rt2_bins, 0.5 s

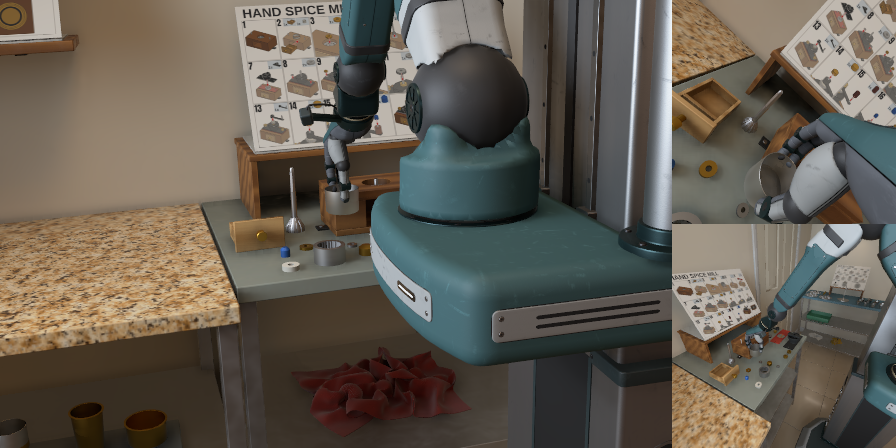R 76 -568 938, 0 0 -100, 0 -100 0, 51, tips 15 13 124, 21 78 125, 4 79 125. Base. Camera 344 767 1273, -18 -94 -28, -98 20 -5

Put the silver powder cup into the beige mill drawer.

0 207 85 127 127 128 158 160 128 128 128 128 128 128 128 128 128 128 128 128
